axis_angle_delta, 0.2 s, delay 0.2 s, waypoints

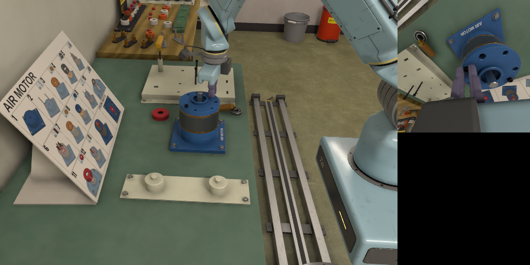R 459 -229 111, 0 0 -100, 25 97 0, 9. Base. Camera 463 624 574, 3 -81 -58, -100 -5 2

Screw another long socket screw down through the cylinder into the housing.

position: -0.2 0.2 0.0; rotation: 0.00 0.00 -1.00 40.0; gripper: 0.0
base: 0.0 -0.1 0.0
